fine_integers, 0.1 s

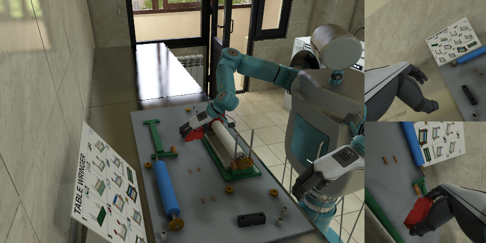R 571 -191 88, 3 -49 -87, 100 6 0, 79, tips 15 2 126, 21 95 126, 4 96 125. L 453 367 251, 17 -21 -96, -97 -20 -13, 60, tips 15 -9 125, 21 -84 126, 4 -84 126. Base. Camera 851 747 713, -20 -84 -50, -97 25 -2
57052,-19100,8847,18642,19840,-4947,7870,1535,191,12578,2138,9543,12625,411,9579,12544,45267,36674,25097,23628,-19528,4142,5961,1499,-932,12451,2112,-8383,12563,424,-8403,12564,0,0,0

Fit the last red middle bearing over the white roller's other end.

55164,-16025,12354,18689,19733,-5073,6374,1643,3090,12518,2035,7404,12725,422,8286,12462,45269,36698,25082,23627,-19527,4146,5946,1499,-943,12452,2109,-8380,12565,426,-8396,12567,1,2,0
